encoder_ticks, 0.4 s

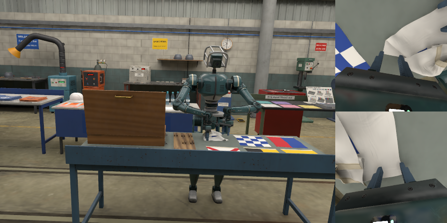R joints 50 28 -83 94 55 -81 -23, 399 -91 4, -1 0 -100, 100 0 -1, 48. L joints 50 27 -78 103 53 -89 30, 383 73 47, 1 0 -100, -67 -74 -1, 41. Torso joints 483. Base. Camera 2496 -443 663, -98 0 -20, -1 100 3
2621,2363,1109,3119,2671,1122,1787,48,2617,2357,1157,3215,2656,1031,2387,41,483,0,0,2048

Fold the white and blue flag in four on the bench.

2621,2362,1109,3116,2673,1122,1785,48,2593,2345,1142,3170,2634,1070,2366,41,483,0,0,2048
